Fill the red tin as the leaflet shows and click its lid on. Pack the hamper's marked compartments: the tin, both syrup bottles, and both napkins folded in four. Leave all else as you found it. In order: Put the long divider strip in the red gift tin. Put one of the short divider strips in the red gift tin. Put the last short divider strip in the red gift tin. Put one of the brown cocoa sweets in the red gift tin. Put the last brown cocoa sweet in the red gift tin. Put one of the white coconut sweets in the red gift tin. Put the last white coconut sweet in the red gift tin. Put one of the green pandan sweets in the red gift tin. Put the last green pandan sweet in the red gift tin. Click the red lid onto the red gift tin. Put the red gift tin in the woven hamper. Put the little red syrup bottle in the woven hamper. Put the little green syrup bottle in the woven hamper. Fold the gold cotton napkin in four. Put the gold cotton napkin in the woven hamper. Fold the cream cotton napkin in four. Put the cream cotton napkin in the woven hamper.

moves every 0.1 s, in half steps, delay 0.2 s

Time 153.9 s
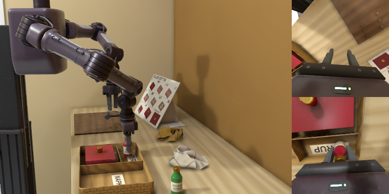C511 R479630612500600500483500598039e458529548 L456602688500600500549500587045e430501749

hold
hold
R496504498500500500521
hold
hold
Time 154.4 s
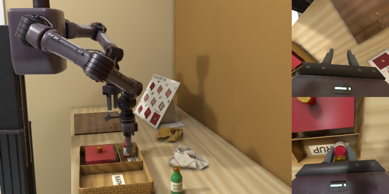C511 R479631612500600500483500598039e457530549 L456602688500600500549500587045e431501749

hold
R499500497
hold
hold
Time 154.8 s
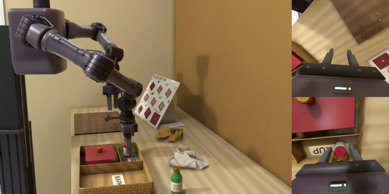C511 R479632612500600500483500598060e457530549 L456602688500600500549500587045e431501749

hold
R498498499
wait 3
R498484499e505488503
R498468499e508480497
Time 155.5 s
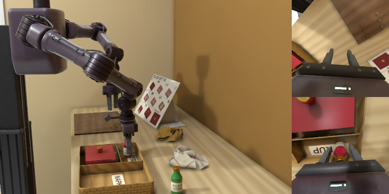C511 R479632612500600500483500598060e457530549 L456602688500600500549500587045e430501749

R499452497
R496440498
R499434497
R500434496500500500503
